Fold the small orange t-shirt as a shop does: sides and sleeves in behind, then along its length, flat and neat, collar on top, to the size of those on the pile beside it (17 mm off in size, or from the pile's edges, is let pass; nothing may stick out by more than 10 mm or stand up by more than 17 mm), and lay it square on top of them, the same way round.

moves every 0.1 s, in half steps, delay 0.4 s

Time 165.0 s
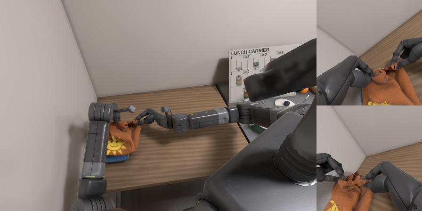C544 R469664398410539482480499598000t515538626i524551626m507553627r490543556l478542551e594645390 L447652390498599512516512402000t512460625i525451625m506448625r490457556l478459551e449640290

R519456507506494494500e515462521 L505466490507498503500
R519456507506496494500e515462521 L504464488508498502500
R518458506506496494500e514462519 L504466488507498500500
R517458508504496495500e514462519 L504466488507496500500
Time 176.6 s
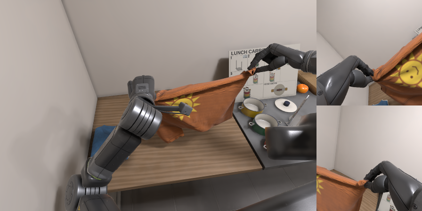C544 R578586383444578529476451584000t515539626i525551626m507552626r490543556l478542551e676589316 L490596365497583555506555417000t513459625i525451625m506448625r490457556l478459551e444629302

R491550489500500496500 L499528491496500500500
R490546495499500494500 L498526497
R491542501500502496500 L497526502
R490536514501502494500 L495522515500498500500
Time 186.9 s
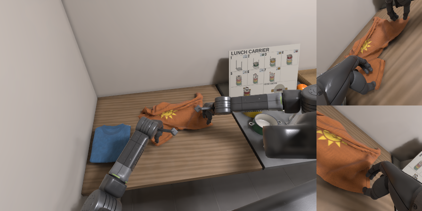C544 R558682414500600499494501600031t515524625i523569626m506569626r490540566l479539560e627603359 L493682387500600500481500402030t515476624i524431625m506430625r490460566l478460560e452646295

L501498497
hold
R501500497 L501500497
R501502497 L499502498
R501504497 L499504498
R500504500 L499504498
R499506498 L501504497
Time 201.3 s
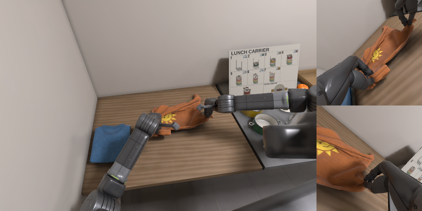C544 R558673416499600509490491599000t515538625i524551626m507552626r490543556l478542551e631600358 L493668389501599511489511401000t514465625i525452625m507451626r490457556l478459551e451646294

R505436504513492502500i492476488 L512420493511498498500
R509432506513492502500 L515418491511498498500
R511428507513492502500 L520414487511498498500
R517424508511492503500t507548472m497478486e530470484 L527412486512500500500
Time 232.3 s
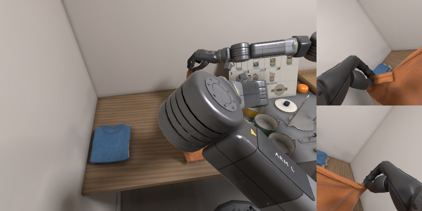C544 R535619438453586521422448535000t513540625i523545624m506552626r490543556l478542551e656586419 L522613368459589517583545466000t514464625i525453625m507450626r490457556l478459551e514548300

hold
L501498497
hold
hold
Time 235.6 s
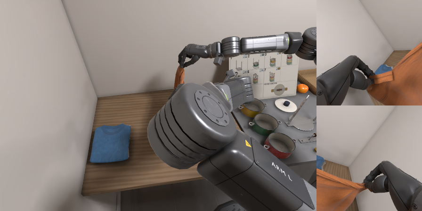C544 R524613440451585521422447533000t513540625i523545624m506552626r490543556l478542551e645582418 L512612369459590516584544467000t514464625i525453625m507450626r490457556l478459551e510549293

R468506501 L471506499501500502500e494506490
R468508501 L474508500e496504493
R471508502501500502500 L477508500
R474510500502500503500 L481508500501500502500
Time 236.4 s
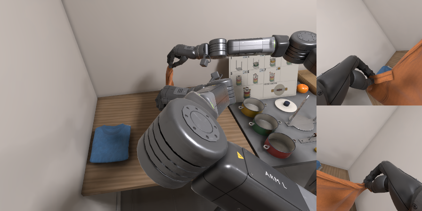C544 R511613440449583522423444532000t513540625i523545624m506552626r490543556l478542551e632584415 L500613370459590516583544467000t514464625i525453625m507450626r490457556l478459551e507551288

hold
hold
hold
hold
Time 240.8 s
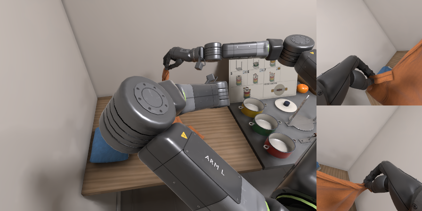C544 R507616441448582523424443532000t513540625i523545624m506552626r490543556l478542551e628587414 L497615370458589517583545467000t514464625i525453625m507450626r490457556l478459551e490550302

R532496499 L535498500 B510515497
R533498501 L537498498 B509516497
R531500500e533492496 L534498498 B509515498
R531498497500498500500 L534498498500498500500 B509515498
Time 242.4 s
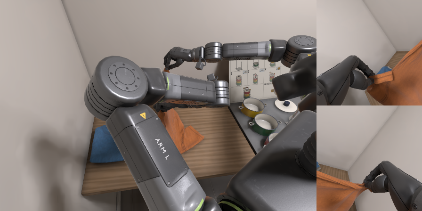C544 R507616441448582523425443532000t513540625i523545624m506552626r490543556l478542551e627584407 L498615371458589517583546467000t514464625i525453625m507450626r490457556l478459551e479550318

R516498499 L519498500e520498509 B504508499
R515498498 L515498498 B504507499
R514496496 L514498496 B504506498
R510496496 L510498496 B503505499
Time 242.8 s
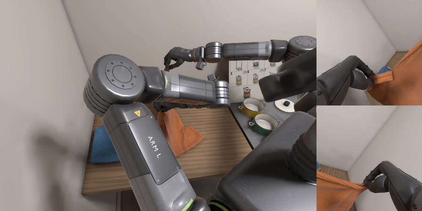C544 R508616441448582523425443532000t513540625i523545624m506552626r490543556l478542551e627584405 L498615371458589517583546467000t514464625i525453625m507450626r490457556l478459551e478551320

R508498497 L511498498 B502504499
R507498496 L508498497 B502503500
R505498497 L505498497 B501502499
R503496498 L503498498 B501502500
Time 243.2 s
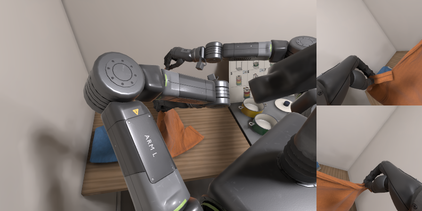C544 R508616441448582523425443533000t513540625i523545624m506552626r490543556l478542551e626583403 L498615371458589517583546467000t514464625i525453625m507450626r490457556l478459551e477550321

hold
hold
L498498497
hold
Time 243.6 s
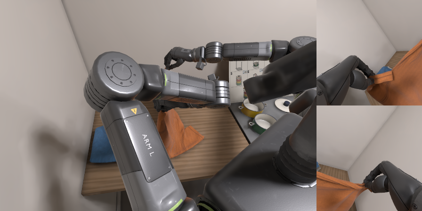C544 R508616441448582523425443533000t513540625i523545624m506552626r490543556l478542551e626583403 L498615371458589517583546467000t514464625i525453625m507450626r490457556l478459551e477551322

hold
hold
hold
hold
hold
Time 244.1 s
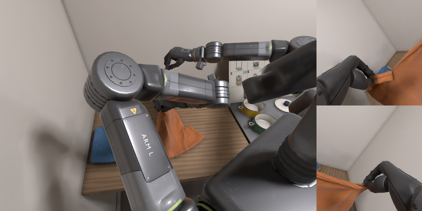C544 R508616442448582523425443533000t513540625i523545624m506552626r490543556l478542551e626583402 L498615371458589517583546467000t514464625i525453625m507450626r490457556l478459551e477551322

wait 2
R495502496 L496502498e496510505
R489510497 L493508497e488520507
R485516498500498500500 L489514497499498498500e484526508
R480522498 L483516496e483526506
R477524498499496498500 L482518497499496498500
R473528498 L479522497
R471530499499496498500 L479526497502496499500
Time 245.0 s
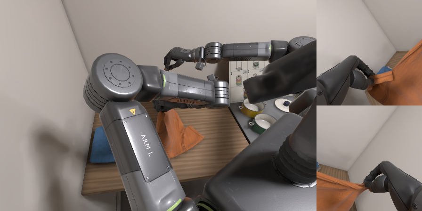C544 R507617441448582523425443533000t513540625i523545624m506552626r490543556l478542551e625584403 L498616371458589517583546467000t514464625i525453625m507450626r490457556l478459551e476552323

R471534499 L477526498502496499500
R470534497502496499500 L477526498501496497500e491510501
R470534497502496499500 L476528496499496498500e492504498
R470532497 L479526497499496498500e499496498
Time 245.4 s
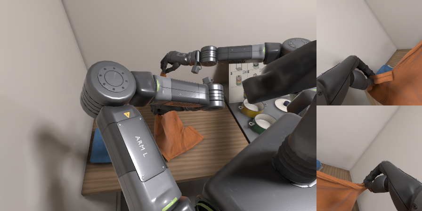C544 R503622442448583521424444532000t513540625i523545624m506552626r490543556l478542551e621585404 L495620371458590515584544468000t514464625i525453625m507450626r490457556l478459551e472556323

R473530498499496498500 L479524497e499498498
R476526499 L482520497499498498500e501494497
R477522498 L483518496499498498500e499498498
R482520497500498500500 L486514497
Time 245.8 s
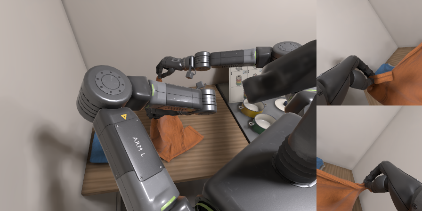C544 R497629442448583520422444530000t513540625i523545624m506552626r490543556l478542551e616589406 L490626371459590514585544471000t514464625i525453625m507450626r490457556l478459551e470558323

R485512498 L489510497502498499500
R492508498 L493506497
hold
hold
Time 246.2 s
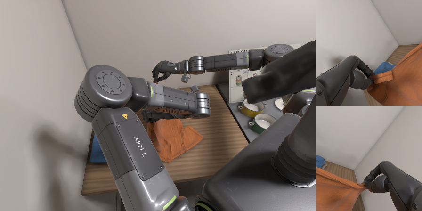C544 R493634442448584519421445529000t513540625i523545624m506552626r490543556l478542551e610592407 L487630371459590513586543472000t514464625i525453625m507450626r490457556l478459551e470558323

R501496497
hold
hold
hold
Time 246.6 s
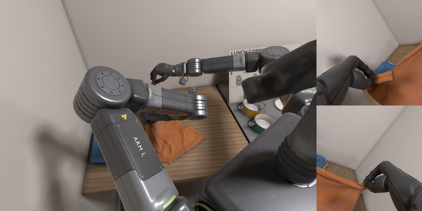C544 R490637442448584518421445528000t513540625i523545624m506552626r490543556l478542551e608594407 L485632371460591513586542473000t514464625i525453625m507450626r490457556l478459551e469559323

R498496497 L498498497
hold
L498498497
R498498497 L498498497
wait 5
R500496496
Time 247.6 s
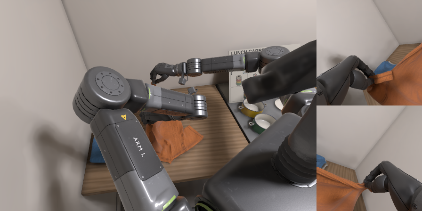C544 R490637442448584518421445528000t513540625i523545624m506552626r490543556l478542551e608594408 L485632371460591513586542473000t514464625i525453625m507450626r490457556l478459551e469559323

hold
R501494497e499494503 L500496496e501502497
Re499496503 Le499508494
Re502502503 Le496514493
R500494496e502506503 Le493516493
Re502506503 L499494498e493518493
Re502508503 Le493522493
Re503508505 Le493522493
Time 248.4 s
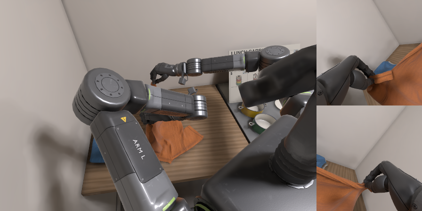C544 R490637442448584518421445528000t513540625i523545624m506552626r490543556l478542551e608594408 L485632370460591513586542473000t514464625i525453625m507450626r490457556l478459551e469559322

Re502508503 L501498497e493524493
R500496496e502510503 Le492524495
R500500496e502510503 Le493524497
Re501508502 L498498497e495516496
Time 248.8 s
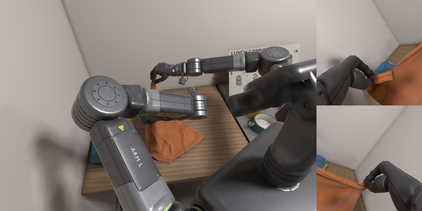C544 R490637442448584518421445528000t513540625i523545624m506552626r490543556l478542551e609595409 L485632371460591513586542473000t514464625i525453625m507450626r490457556l478459551e467563321

R498500497 Le496514498
hold
hold
hold
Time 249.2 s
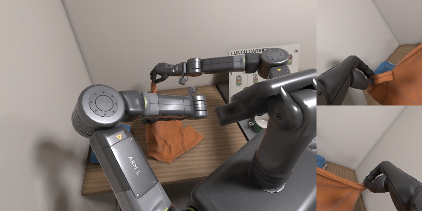C544 R490637442448584518421445528000t513540625i523545624m506552626r490543556l478542551e609597409 L485632371460591513586542473000t514464625i525453625m507450626r490457556l478459551e466567320

R501500497 L501500497
hold
hold
hold
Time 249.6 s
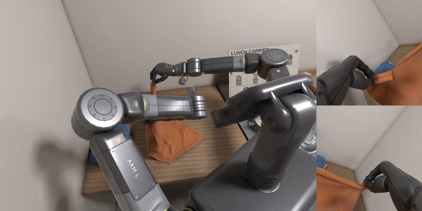C544 R490637442448584518421445528000t513540625i523545624m506552626r490543556l478542551e609598409 L485632371460591513586542473000t514464625i525453625m507450626r490457556l478459551e465569319

R493502497 L496502498500498500500e504496500
R486508497499498498500 L494504499499498498500e508492497
R479514497 L490508499499498498500e507490496
R476516499501498497500 L490510499499498498500e507488496
R471520499501498497500 L488512500e506492499
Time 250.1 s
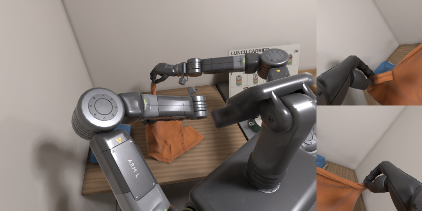C544 R490637442448584518421445528000t513540625i523545624m506552626r490543556l478542551e609598409 L485632371460591513586542473000t514464625i525453625m507450626r490457556l478459551e465569319

R467524499 L487512501499496498500e508490497
R464528499499498498500 L484516501e506494499
R461528498499496498500 L484516501501496497500e504496500
R460528499 L485518502501496497500e498502501
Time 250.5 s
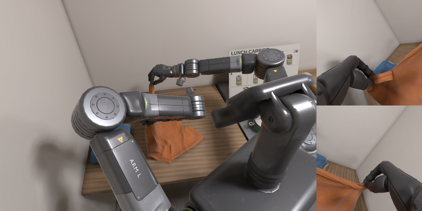C544 R487640442449584517420446528000t513540625i523545624m506552626r490543556l478542551e606598410 L484634371460591512587542474000t514464625i525453625m507450626r490457556l478459551e466567318

R460528499501496497500 L482516502501496497500
R460532499 L482518502498496497500
R461528501501498497500 L482516502
R462528500499498498500 L484516501499496498500
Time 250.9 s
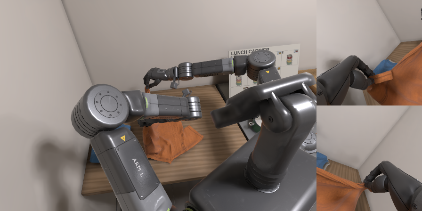C544 R480645442450585516419447526000t513540625i523545624m506552626r490543556l478542551e598600411 L481637371461591511588541475000t514464625i525453625m507450626r490457556l478459551e468566318

R465524500 L485516502501496497500
R468520498502498499500 L487512501501496497500
R473522498501498497500 L488512500
R477516498 L490508499500498500500
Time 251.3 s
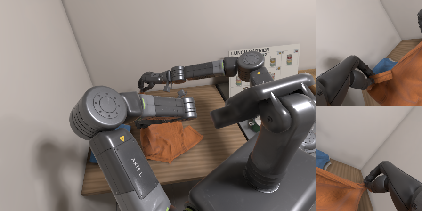C544 R472651442451586515418449525000t513540625i523545624m506552626r490543556l478542551e589601411 L478641372462592509589539477000t514464625i525453625m507450626r490457556l478459551e466567319

R482510497500498500500 L493506500
L496502498
R496500498 L499500498
hold
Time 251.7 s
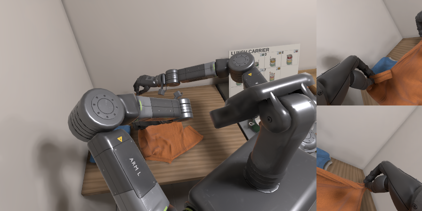C544 R466656443452587514417450524000t513540625i523545624m506552626r490543556l478542551e580600410 L475644373463593508590538479000t513464625i525453625m507450626r490457556l478459551e465569319

hold
hold
hold
hold
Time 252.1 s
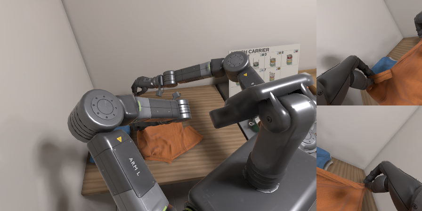C544 R464658443452587513417450523000t513540625i523545624m506552626r490543556l478542551e576599409 L474645373463593508590538480000t513464625i525453625m507450626r490457556l478459551e464570319

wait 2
R496502498499500498500 L498502497499498498500
R492506498 L494506499
R487510498501498497500 L491510501501498497500
R485514498501498497500 L488510500
R482518502500496496500 L487512501501498497500
R478520502500496496500e444496478 L485514502
R475520501501496494500e451508481 L483518503500498496500
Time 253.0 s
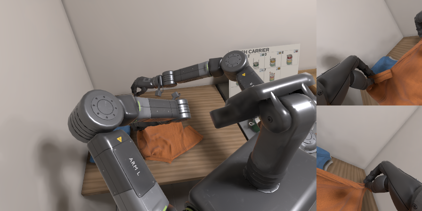C544 R463659443452587513416451523000t513540625i523545624m506552626r490543556l478542551e573598408 L474646373464593507591537480000t513464625i525453625m507450626r490457556l478459551e464571320

R475524501499498494500e457520484 L483518503500498496500
R475524501499498494500 L483518503500498496500
R475524501500498496500 L485518502501498497500
R475522501500496496500 L485518502501496497500
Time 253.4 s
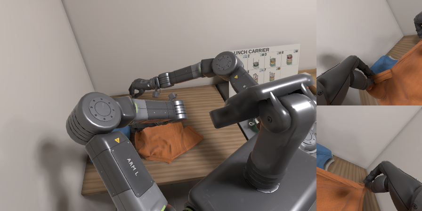C544 R459663443454588511414453521000t513540625i523545624m506552626r490543556l478542551e565595404 L471649374465593507592536481000t513464625i525453625m507450626r490457556l478459551e462572320

R478522502500496496500 L485516502
R480520503 L488516503498498497500
R482516502501498497500 L489512502
R487512501501498497500 L491510501501498497500
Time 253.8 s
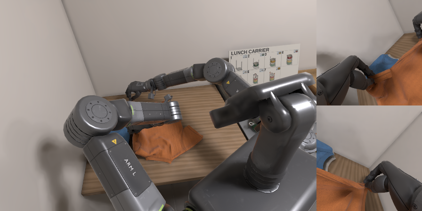C544 R454668444458590510412456520000t513540625i523545624m506552626r490543556l478542551e556599401 L468652375468594506593533483000t513464625i525453625m507450626r490457556l478459551e460575320

R490510499 L493506500
L496504500
R499500498500500500500
hold
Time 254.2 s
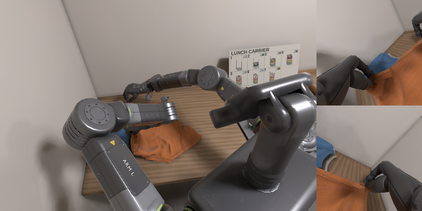C544 R450672445460591509411459518000t513540625i523545624m506552626r490543556l478542551e551606399 L465656376469595505594531483000t513464625i525453625m507450626r490457556l478459551e458577320

hold
hold
hold
hold
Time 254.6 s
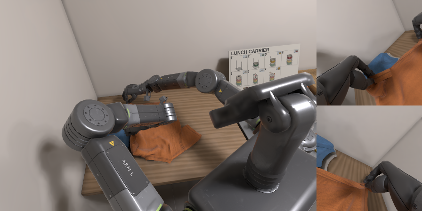C544 R449673445460591508410460518000t513540625i523545624m506552626r490543556l478542551e549608398 L464657376470595505594531484000t513464625i525453625m507450626r490457556l478459551e457578320

hold
L503496498
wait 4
R503498498499500498500 L504500500499498498500
R506498499 L512500500498498497500
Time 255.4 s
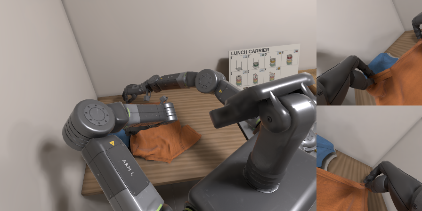C544 R449673445460591508410460518000t513540625i523545624m506552626r490543556l478542551e549609398 L465657376470595505594531484000t513464625i525453625m507450626r490457556l478459551e458578320

R507498500501500497500 L518502503499498494500e510500508
R510498501501500497500 L523504502499496494500
R510498501500500496500 L525506503500496493500
R512500500 L530508503497496492500
R512500500499500494500 L531510504499494491500i496509496
R514502500499500494500 L534512505499494491500
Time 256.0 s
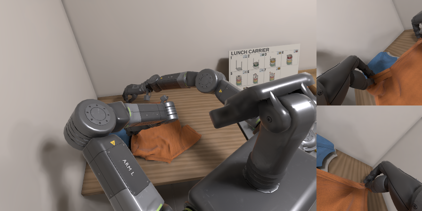C544 R450674445461592508410461518000t513540625i523545624m506552626r490543556l478542551e549608398 L467657377472596504595529485000t513464625i525453625m507450626r490457556l478459551e458579321

R514502500499500494500 L536516506499494491500
R514504500499500494500 L539518506499494491500
R513502499499500494500 L539524506498494489500
R513504499499500494500 L536524506499494491500
